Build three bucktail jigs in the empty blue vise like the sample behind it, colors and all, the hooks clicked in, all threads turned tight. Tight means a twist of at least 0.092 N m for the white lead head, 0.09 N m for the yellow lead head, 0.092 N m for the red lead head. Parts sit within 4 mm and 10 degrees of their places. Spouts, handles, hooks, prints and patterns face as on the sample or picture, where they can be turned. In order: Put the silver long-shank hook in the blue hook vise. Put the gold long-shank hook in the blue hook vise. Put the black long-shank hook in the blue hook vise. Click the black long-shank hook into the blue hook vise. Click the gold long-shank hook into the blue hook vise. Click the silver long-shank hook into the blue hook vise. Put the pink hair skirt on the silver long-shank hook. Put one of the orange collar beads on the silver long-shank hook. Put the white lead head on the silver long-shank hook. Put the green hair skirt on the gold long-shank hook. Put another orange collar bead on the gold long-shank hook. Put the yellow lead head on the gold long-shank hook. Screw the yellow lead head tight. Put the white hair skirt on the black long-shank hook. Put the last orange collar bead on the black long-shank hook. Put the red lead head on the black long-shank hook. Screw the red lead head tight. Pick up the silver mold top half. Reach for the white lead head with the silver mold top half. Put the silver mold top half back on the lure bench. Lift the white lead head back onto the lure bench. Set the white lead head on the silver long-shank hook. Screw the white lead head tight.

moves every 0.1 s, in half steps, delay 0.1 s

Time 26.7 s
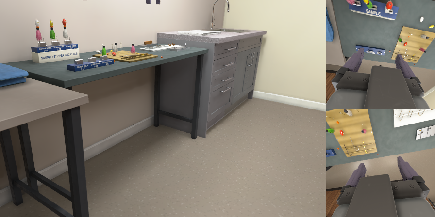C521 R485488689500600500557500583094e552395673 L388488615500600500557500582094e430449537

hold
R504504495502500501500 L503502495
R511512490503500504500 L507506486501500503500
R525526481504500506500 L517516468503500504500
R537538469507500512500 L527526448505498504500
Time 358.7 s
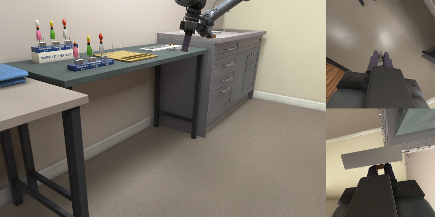C521 R588537738554541573420501559022e633464695 L526540552483598502508500600018e542474470

B526495507
B537494510
B545493513
B552491515
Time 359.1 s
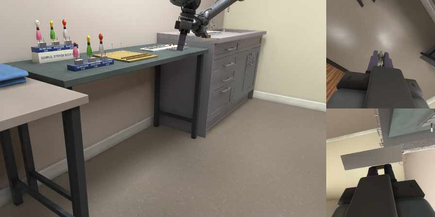C521 R577537745553541575418501558022e623464704 L519540558482598501506500600018e536474476

B558490516
B562490517
B564490518
B565489518
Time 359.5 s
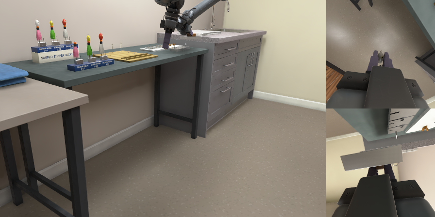C521 R550537762549541577416501554022e598464723 L501540572482598501501500600018e523474491

B564489518
L501500503 B562490518
B558491517
B552491514
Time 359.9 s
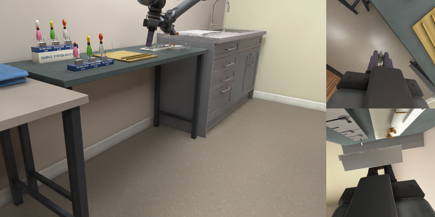C521 R518537779545541580413501549022e568464743 L481540587482598500495500600018e507474507

B544492512
B536494510
B527496508
B516497505
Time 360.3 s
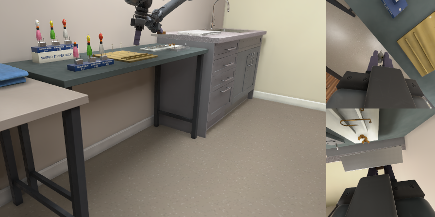C521 R495537791542541581411500545022e547464756 L465540597482598499491500600018e495474519

B506499502
hold
hold
hold
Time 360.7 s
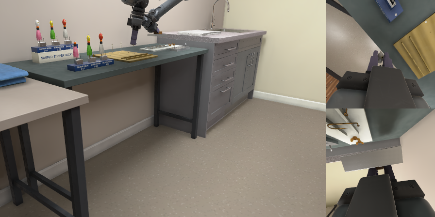C521 R491537792541541582410501545022e542464759 L462540599483598499490500600018e492474521

hold
hold
hold
R490496506 L489500508
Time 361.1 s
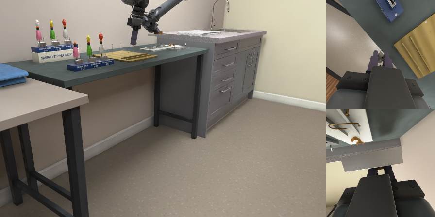C521 R491537792541541582410501544022e542464759 L462540599482598499490500600018e492474521

R481496513 L475502515
R468498525 L458506524
R459500531505500498500 L437508530
R451504534 L426510534
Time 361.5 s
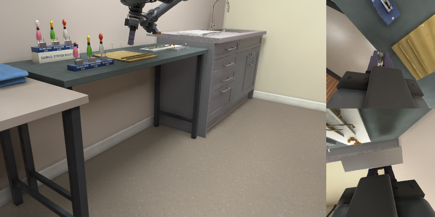C521 R487538795541541582410501544022e539465758 L457541601483598499490500600018e502479529

R451510532 L422510534
R456518528 L421512531e486544589
R461526526504500497500 L421516526e466538575
R465534523 L420518524
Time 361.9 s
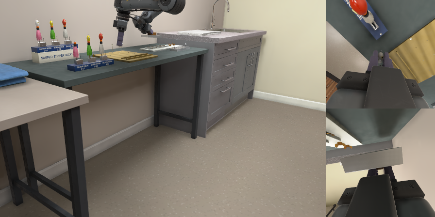C521 R477541802541539582411500545022e529468755 L441544608483598499490500600018e508489551

R472542518 L420520519
R481548511503500499500 L421524513
R490548506504500500500 L421526509
R494538504 L421528502
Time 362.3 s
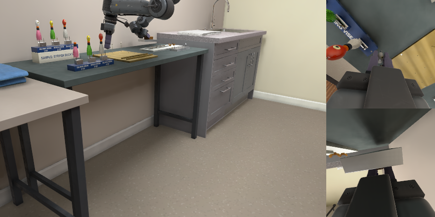C521 R471551806542538583411501545022e517473749 L423549612483598499490500600018e496495561

R496524503 L422530496
R499510502 L426534489
L428534483
L433534477e430488475
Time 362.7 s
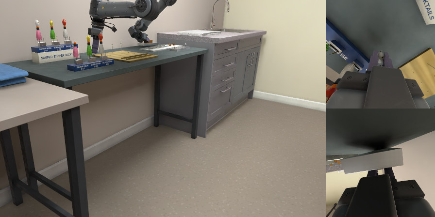C521 R470557807542536584411500545022e511475744 L406556611483598498490500600018e480496560

L438532477e438486477
L454524480e459488485
L473514487
L490506493
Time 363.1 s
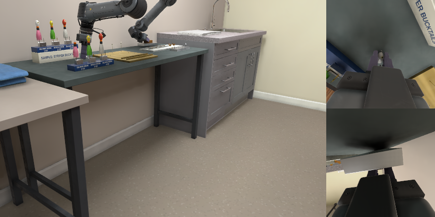C521 R470557807542536584411500545022e511475744 L393563606483598499490500600018e467493556

hold
R498500499497500501500
hold
hold
hold
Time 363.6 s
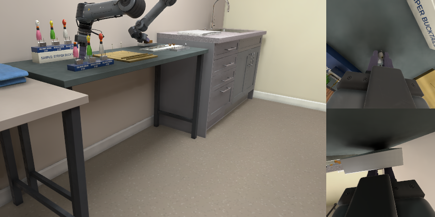C521 R470557807542535584411500545022e511475744 L391564606482598499490500600018e466493555

hold
L500500500
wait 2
R500504500 L500504500
R500508500 L500508500
R500512500 L500512500
R500512500497500501500 L500512500
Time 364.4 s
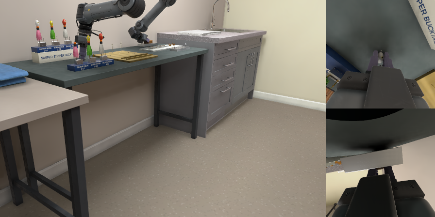C521 R470558806542535584410500545022e510475743 L391565605482598499490500600018e466492554

R498512499 L500512500
R499510502 L500510500
R500512500
hold
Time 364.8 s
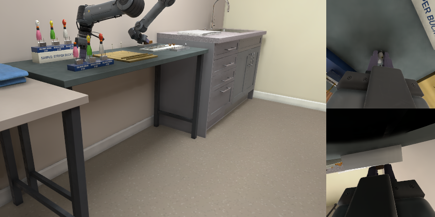C521 R469559807542536583411500545022e508476741 L391567606482598499490500600018e465492553

hold
R502514496497498501523 L501504498500500500514
hold
hold
hold
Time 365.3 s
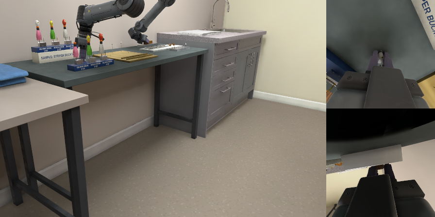C521 R469559807542537583411500545025e508476741 L391567606482598499490500600018e465492553

R503504499
hold
hold
hold
hold
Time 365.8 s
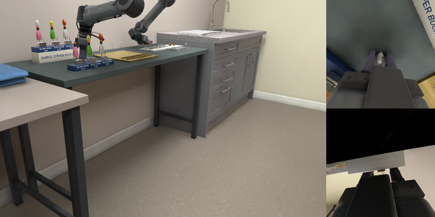C521 R470561807541537583410500544045e508477741 L391568606482598499490500600032e465492553

hold
R501502498
R504502497
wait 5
Re493492505
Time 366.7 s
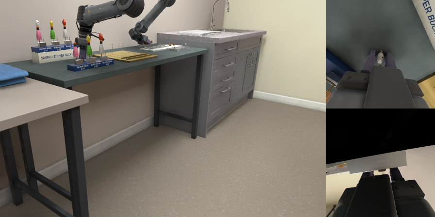C521 R470561807541537583410500544045e509477741 L391568606482598499490500600032e465492553

hold
Re483490503
Re478488500
R499504497e475490497
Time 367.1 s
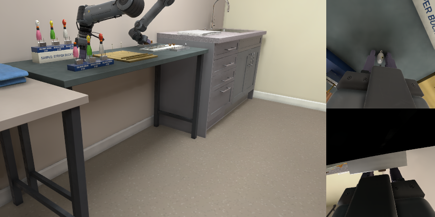C521 R470561807541537583410500544045e507475742 L391568605482598499490500600032e465492553

Re474492494
Re471492491
Re468492487
Re464492483
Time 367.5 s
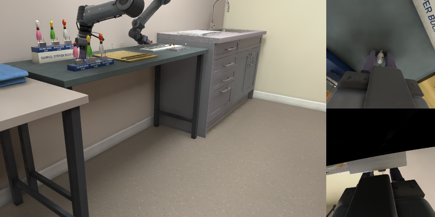C521 R470561807541537584410500544045e501473741 L391568605482598499490500600032e465492553

Re462494477
Re460494472
Re461496466
Re463500460
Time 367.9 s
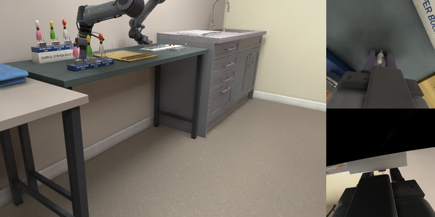C521 R470561807541537584410500544045e493471736 L391568605482598499490500600032e465492553

Re464504454
R499502497497500501500e470504457
R498494495496502505500e485492490
R501484494492504507500
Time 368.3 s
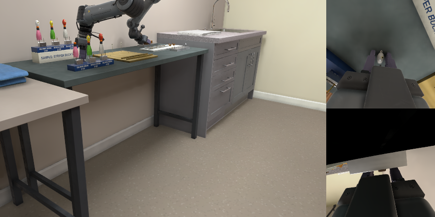C521 R470561806541537583410500544045e486472727 L391568605482598499490500600032e465492553

R510464494489508513500
R518452486487512514500
R519458487489510510500
R512474488492508507500
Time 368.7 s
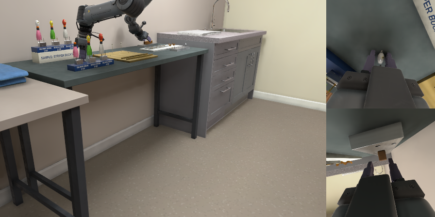C521 R472554804542547578413496549045e489463742 L391568605482598499490500600032e465492553

R510484489495506506500e509478527
R509486491495504506500
R504488487495504506500e502478519
R497490483495504506500e478462509
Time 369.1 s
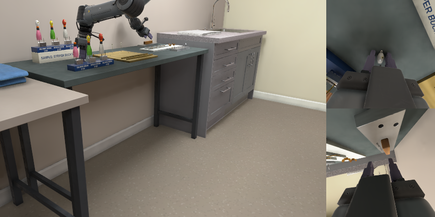C521 R474550801542553574415494553045e493457750 L391568605482598499490500600032e465492553

R504486487496504505500e461446508
R516482494495506502500e476450513
R520482496495508502500e499464517
R526476477491512509500e522454537
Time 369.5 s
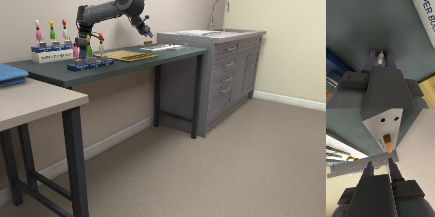C521 R475547799542557570417493556045e488448753 L391568605482598499490500600032e465492553

R538462454483516516500e539432557
R547454443480520519500e553422561
R552456438479524521500e563430554
R552462432480524519500e571442547
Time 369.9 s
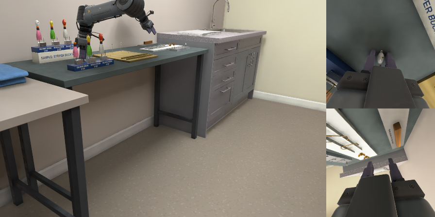C521 R483539790543569559425491565045e495434763 L391568605482598499490500600032e465492553

R552466434478524518500e566442538
R552468432478526518500e573450533
R555470431479526516500e584462529
R552474432480524515500
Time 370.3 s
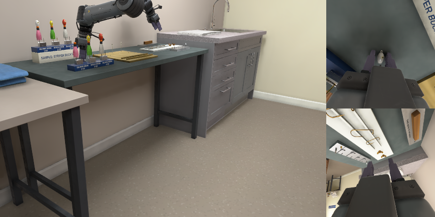C521 R495531776541583539440492579045e511422772 L391568605483598499490500600032e465492553

R548478436481522513500
R536484453484518510500
R523490471488512506500
R510494485495506502500
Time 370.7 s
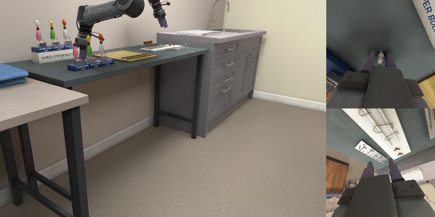C521 R506526762537591521454498589045e528418776 L391568605482598499490500600032e465492553

R503498493
hold
hold
L501500498500500496500
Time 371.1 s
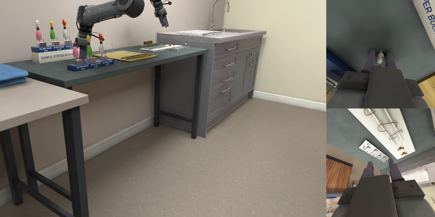C521 R507525760537591518456500590045e531418776 L391568605482598499490500600032e465492553

L501500498501500489500
L502500501501500480500
R499500502 L502500501501500474500
L504500502503500470500
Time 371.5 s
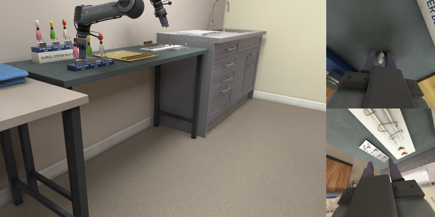C521 R507525760537591518456500590045e531418776 L392568605491600499490500600032e464494560

L505500503501500470500
L505500504502502477500e471494566
L503500504501502485500
L503500499499500493500
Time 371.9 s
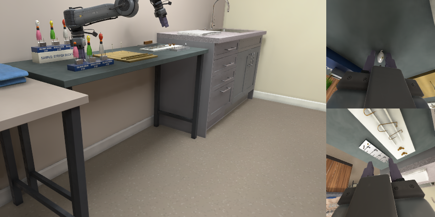C521 R507525760537591518456500590045e531418776 L392568606511599501491500600032e458494577

L499500497
hold
L500500500500500500468
hold
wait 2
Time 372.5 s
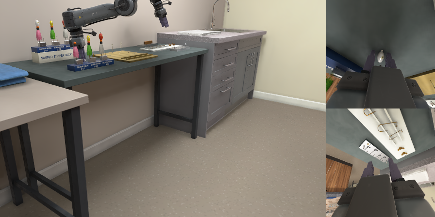C521 R507525760537591518456500590045e531418776 L393568606514599501491500600032e456493579

hold
hold
hold
hold
hold
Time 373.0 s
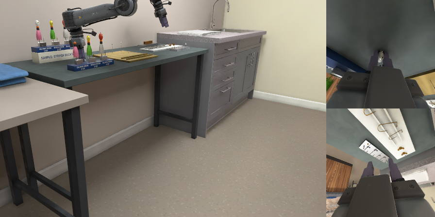C521 R507525760537591518456500590045e531418776 L393568606514599501491500600018e456493579

hold
L500486500e514504522
L500472500501500503500e525506541
L499462502502502510500e539510539
L496450498504504520500e553512528
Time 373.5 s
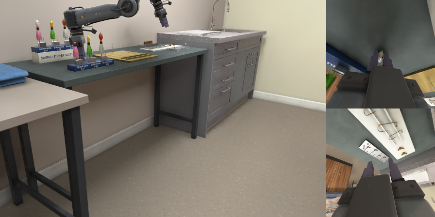C521 R507525760537591518456500590045e531418776 L393564606512599502491499600018e459494584

L496444494507504528500e564514506
L495444491509506533500e569514482
L494444488508506535500e570514460
L493444486508506535500e568508442
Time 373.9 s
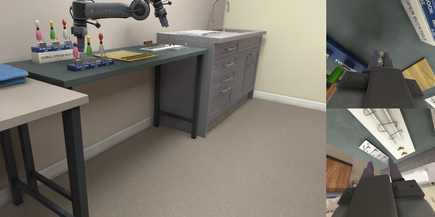C521 R507525760537591518456500590045e531418776 L392551604490599507496493600018e472497586

L495444482508506535500e561502414
L496446476507506537500e554492382
L498448472507506537500e552478359
L500448471507506537500
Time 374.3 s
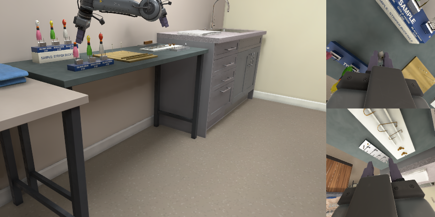C521 R507525760537591518456500590045e531418776 L391539600465593513503488599018e486497567

L503450470507506537500
L503452466507506537500e560440389
L502454463507506537500
L502454459504504537500
